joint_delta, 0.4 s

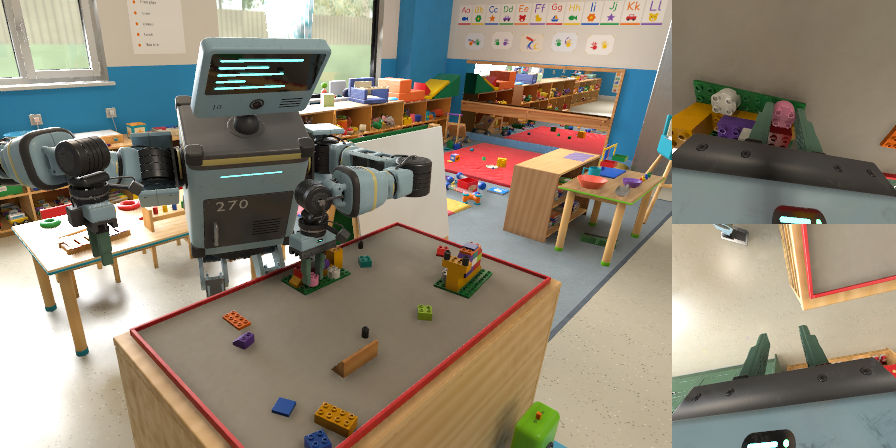R joints 154 72 -106 117 -74 100 -68, 419 -369 168, 1 0 -100, 92 39 0, 42. L joints 121 29 -91 112 91 -89 -74, 444 82 44, 0 -1 -100, 38 -92 1, 30. Torso joints 367. Base. Camera 1383 -243 598, -85 35 -38, 37 93 2

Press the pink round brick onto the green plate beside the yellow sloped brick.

L494498497506493504508470 B500500500
